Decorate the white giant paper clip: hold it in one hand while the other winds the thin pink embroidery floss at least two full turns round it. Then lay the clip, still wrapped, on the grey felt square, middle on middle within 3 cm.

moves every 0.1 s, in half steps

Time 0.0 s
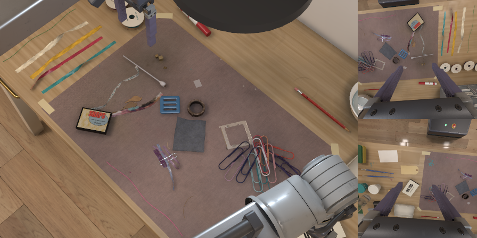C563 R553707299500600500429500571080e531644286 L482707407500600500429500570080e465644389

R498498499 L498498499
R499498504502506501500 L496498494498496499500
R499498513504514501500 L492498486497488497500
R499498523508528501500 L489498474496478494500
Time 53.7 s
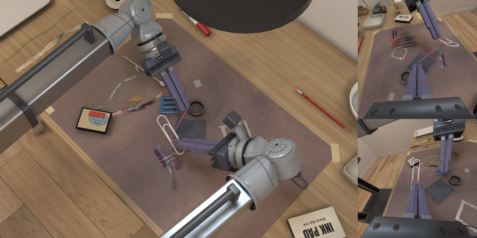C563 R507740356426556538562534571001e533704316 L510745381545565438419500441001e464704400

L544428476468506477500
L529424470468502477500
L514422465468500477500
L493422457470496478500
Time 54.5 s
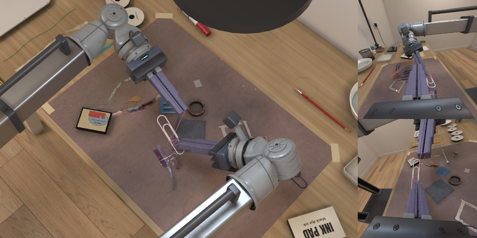C563 R507739356426556538562534571001e533704316 L506720364563526426424500435001e453704393

L425494449498478499500
L426514454506476507500
L431534458512476513500
L440548472516482519500
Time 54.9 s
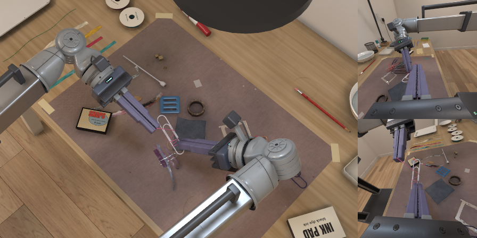C563 R507739356426556538562534571001e533704316 L491725355572533439436500424001e432704376

L450554485517488522500
L465548497516492519500
L478538502513496516500
L490520503507500509500
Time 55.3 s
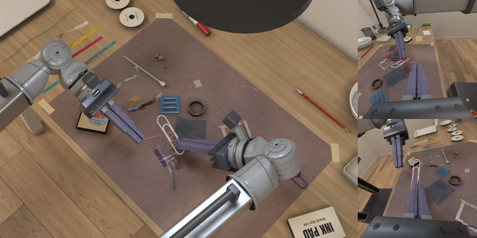C563 R506739356426556538562534571001e533704316 L485734355570547446439500420001e425704368

L497508501
L498500499
hold
hold
hold
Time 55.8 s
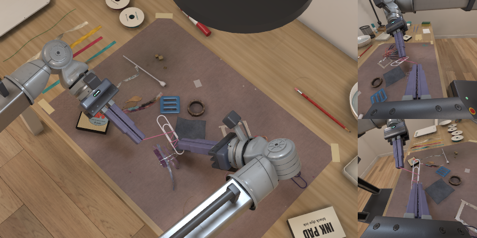C563 R506739356426556538562534571001e533704316 L485734355570548446439500421001e426704369

hold
hold
hold
hold
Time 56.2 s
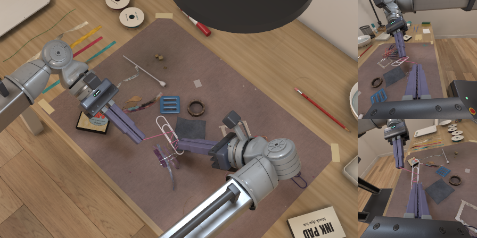C563 R506739356426556538562534571001e533704316 L485734355570548446439500421001e426704369

hold
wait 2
L499508504505500504500
L497520512507502509500
L500534522511506515500
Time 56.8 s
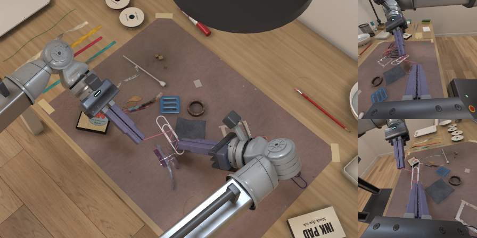C563 R506739356426556538562534571001e533704316 L485736356568551447439500421001e426704369

L505540530514510518500
L515538538515516517500
L527530545514524514500
L538516545508530507500
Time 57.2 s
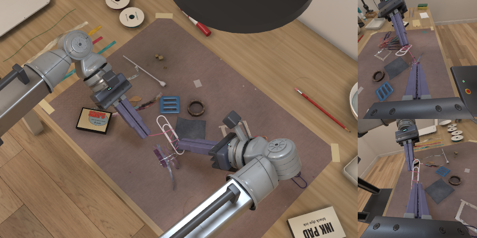C563 R507739356426556538562534571001e533704316 L488744363556563446431500428001e437704378

L545504539501532503500
L547490527497534497500
L547478516492534493500
L541468505487530490500
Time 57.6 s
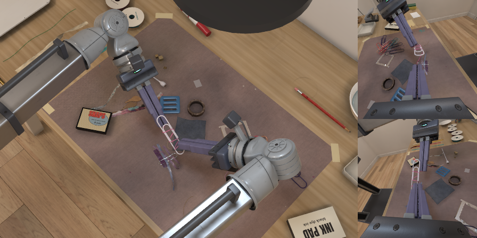C563 R507739356426556538562534571001e533704316 L497743369543562434416500446001e454704392

L533464498484526492500
L523466492486518492500
L515472489488510493500
L508482490
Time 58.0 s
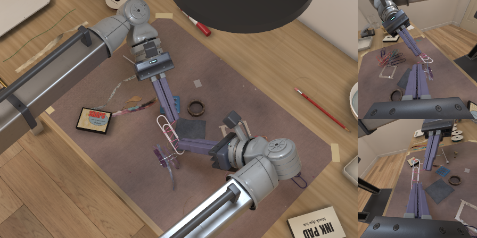C563 R507740356426556538562534571001e533704316 L502738369536553423409500458001e463704398

L502490494
hold
L498496499500500500500
hold
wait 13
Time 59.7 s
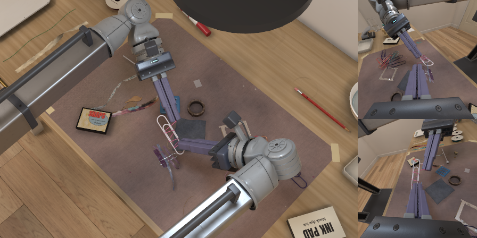C563 R507739356426556538562534571001e533704316 L503736368536551422409500458001e464704398

hold
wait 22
R505504504500498496500 L504504506504500501500
R513510511498498493500 L510512513507500503500
R524520522496496488500 L520522521513500505500
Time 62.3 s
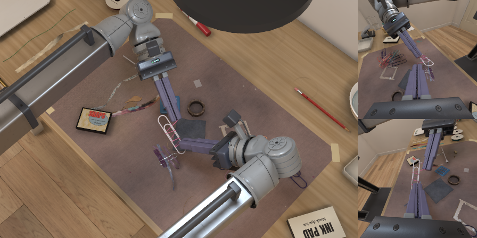C563 R508741357427558537562533571001e534704318 L504738369535553423409500458001e465704399

R530528527496496483500 L523530524516500508500
R533536530494494478500 L526538527522498511500
R532538528492494476500 L523542528523498511500
R525536523490496477500 L519542523525498512500
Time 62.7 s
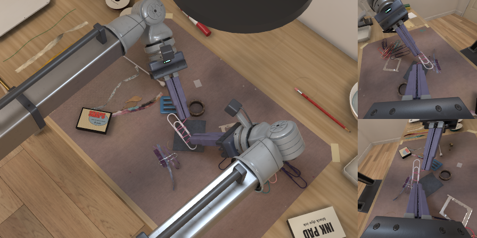C563 R514747362434569531563528572001e536704326 L509745374532565431409500458001e471704399

R521534519487496478500 L514540518525500512500
R513530511488498480500 L510536513524500509500
R508526507488498482500 L505530509522500509500
R503520503489498485500 L500526504518500509500
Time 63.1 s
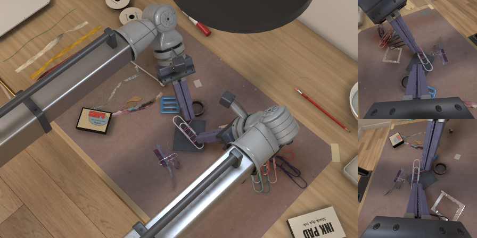C563 R517754365444579524565525571001e534704333 L512753378527577443410500457001e476704396

R502516501490500487500 L499520502516500508500
R500514500492500488500 L499518502515500506500
R498512499491500490500 L498516499515500506500
R500510500493500491500 L498512499512500507500
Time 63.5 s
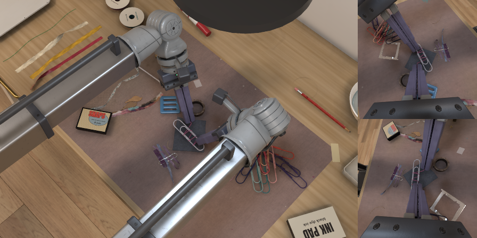C563 R518758366450585518567524570001e531704337 L512757378523584451409500458001e479704392

R501508498492500493500 L498512499510498506500
R499506497494500493500 L498510499511500504500
R498506499494500493500 L498508499509500504500
R498504499494500493500 L500506500509500504500
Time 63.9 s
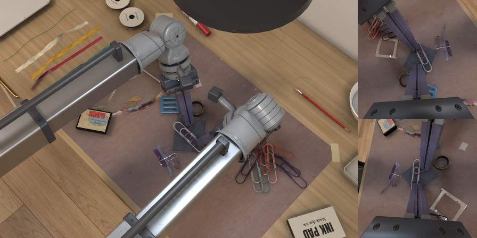C563 R518760366455588514568524569001e529704339 L511760378520588457409500458001e480704388

R498502499495500496500 L500504500507500503500
R498500499497500497500 L498504499506500502500
R498500499 L498502499504500501500
R498500499499500497500
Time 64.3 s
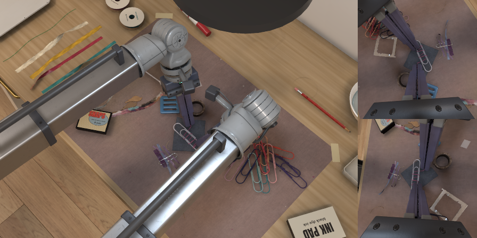C563 R518760366457590512569524568001e527704340 L511761378518590461410500457001e481704386

hold
hold
hold
hold
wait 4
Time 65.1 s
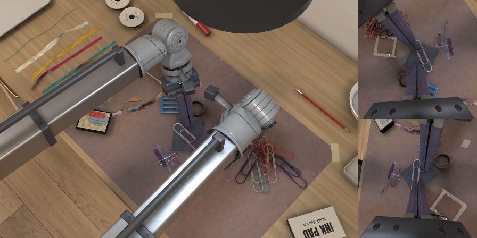C563 R518761366457590511569524568001e527704340 L512761378518590461410500457001e481704386

hold
hold
R499496497500500500510
R499496497500500500508
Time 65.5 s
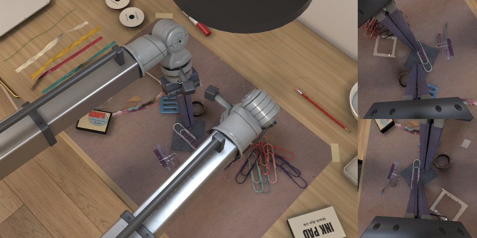C563 R518761366457590511569524568001e527704340 L512761378518590461410500457001e481704386

hold
hold
hold
hold
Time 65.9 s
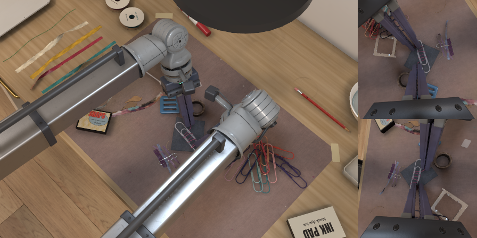C563 R518761365457590511569524568007e527704340 L512761378518590461410500457001e481704386

hold
hold
hold
hold
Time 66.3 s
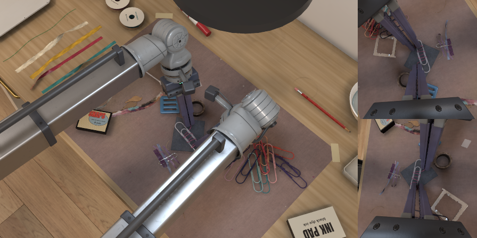C563 R518761365457590511569524568007e527704340 L512761378518590461410500457001e481704386

R500496500502500501500
R500494500506500502500
R501492498509500504500
R499490497512502503500
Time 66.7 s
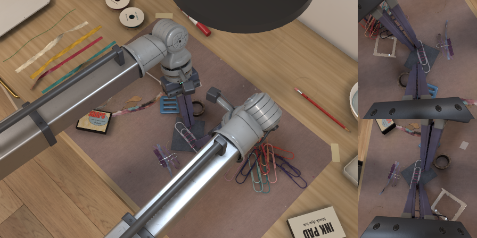C563 R518760365456588515569523569007e528704338 L512761378518590461410500457001e481704386

R499488497514502503500
R501486496516502504500
R504486495516502504500
R504486495516502504500
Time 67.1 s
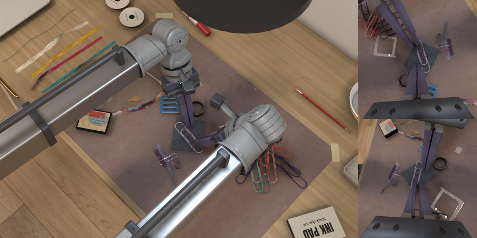C563 R519758365454585525569517570007e529704333 L512761378518590461410500457001e481704386

R501488496511502504500
R501490496507500503500
R501494498504500501500
hold
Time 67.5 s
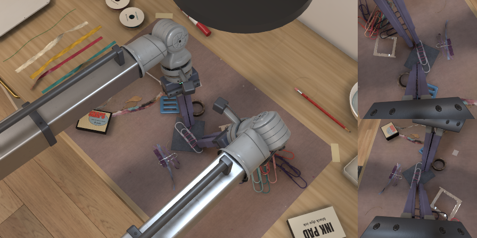C563 R519756365453583529569515570007e530704329 L512761378518590461410500457001e481704386

hold
hold
L498494499496500499511
L498492499494500498500
L498492499494500498500
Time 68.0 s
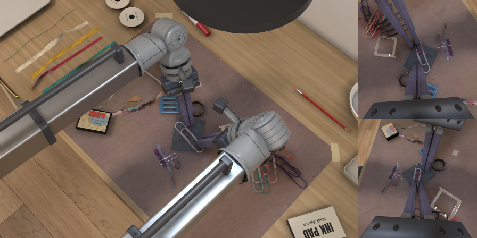C563 R519757365453583529569515570007e530704329 L511760378519589459410500457001e481704387

L498492499496500499500
R499496497502500501500 L498492499495500496500
R499494497504500501500 L498490499495500496500
R501490496507500503500 L497488501491500494500
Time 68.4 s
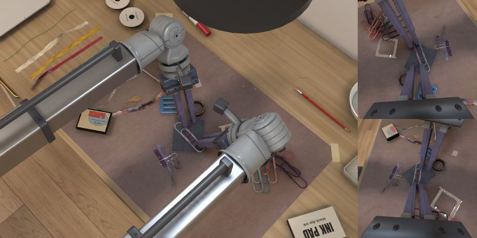C563 R519756364452582530569514571007e530704329 L511759378521587456410500457012e480704389

R505486493512502503500 L495484502489500496512
R508482490514502503500 L490478503485500494500
R510478487516502504500 L487472501482500491500
R515476482517500505500 L481468505480500490500
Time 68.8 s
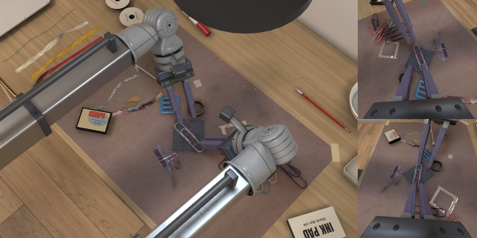C563 R520753363451579538570510571007e532704323 L510756379524582448410500457024e476704394

R519474479519500505500 L474468507478500489500
R522472476521502506500 L467464508478500489500
R523470475521502506500 L460464510478500489500
R519474479515500506500 L460466508482500491500
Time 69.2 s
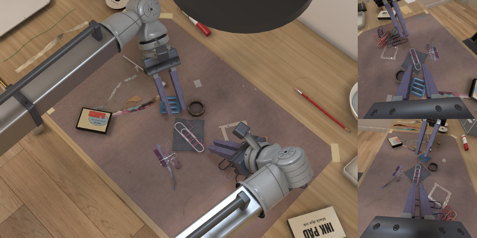C563 R525748358448569550570502571007e537704313 L503749381530571436410500457024e468704401

R515480484511500504500 L464472510486500492500
R508488490 L479484505
hold
hold
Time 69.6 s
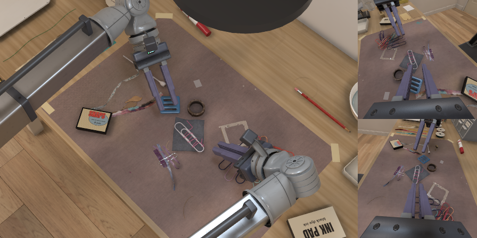C563 R527746356447567552570500571007e540704309 L499746382532567433410500457024e463704405

hold
hold
hold
hold
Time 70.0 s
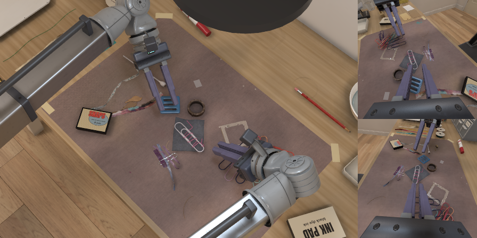C563 R527746356447567552570500571007e540704309 L499746382532567433410500457024e463704405

hold
hold
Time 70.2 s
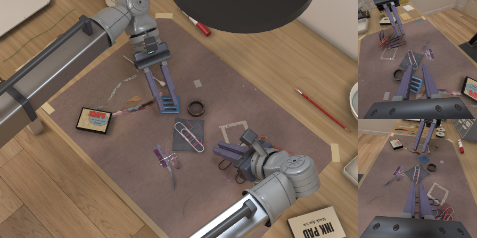C563 R527746356447567552570500571007e540704309 L499746382532567433410500457024e463704405

L498496499
done
